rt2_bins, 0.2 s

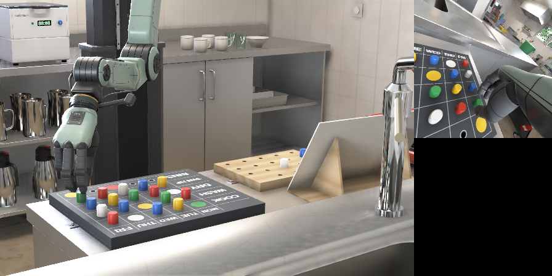R 500 -432 45, 2 -3 -100, 71 -71 3, 27, tips 19 33 148, 31 79 150, 8 80 149, -13 50 71. Camera 1855 -1032 511, -80 55 -24, 57 82 1

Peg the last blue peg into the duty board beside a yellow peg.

0 128 151 141 128 128 128 190 128 128 128 128 128 128 128 128 129 128 127 131
